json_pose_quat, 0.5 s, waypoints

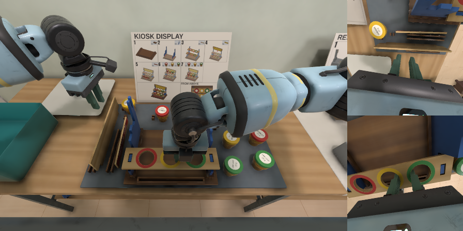R 373 -29 80, 0 0 -100, 0 -100 0, 27. L 528 250 169, 0 1 -100, -98 18 0, 22. Base. Head 0 50. Camera 175 0 522, 64 0 -77, 0 -100 0
{"right": {"position": [0.373, -0.029, 0.080], "rotation": [0.001, -1.000, 0.001, 0.000], "gripper": 0.027}, "left": {"position": [0.528, 0.250, 0.169], "rotation": [0.003, -0.641, 0.767, 0.004], "gripper": 0.022}, "base": [0.000, 0.000, 0.000], "head": [0.000, 0.873]}

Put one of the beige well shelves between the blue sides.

{"right": {"position": [0.373, -0.029, 0.070], "rotation": [0.000, -1.000, 0.000, -0.001], "gripper": 0.000}, "left": {"position": [0.528, 0.249, 0.169], "rotation": [0.001, -0.646, 0.764, 0.002]}, "head": [0.001, 0.873]}
